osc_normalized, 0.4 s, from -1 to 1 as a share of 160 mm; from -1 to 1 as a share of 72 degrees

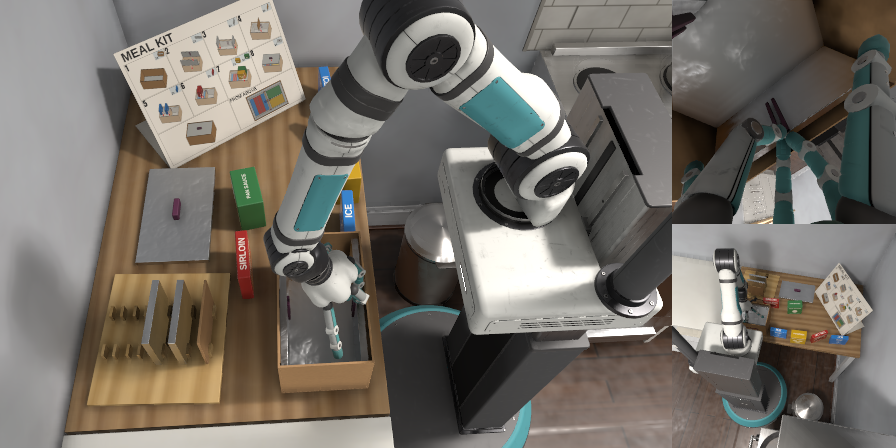R 329 58 140, -44 -11 -89, -90 1 44, 4, tips 0 -9 144, 108 -35 133, 7 7 145, -7 8 145, -110 -35 132. Base. Camera 421 544 1112, -6 -56 -83, -100 6 3

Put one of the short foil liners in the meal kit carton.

[-0.014, 0.000, 0.050, -0.002, -0.007, 0.000, 0.98, 0.000, -0.012, 0.011, 0.021, -0.011, -0.022, 0.003, 0.003, 0.009, -0.003, 0.004, 0.012, -0.026, -0.006, -0.019, 0.000, 0.000, 0.000]
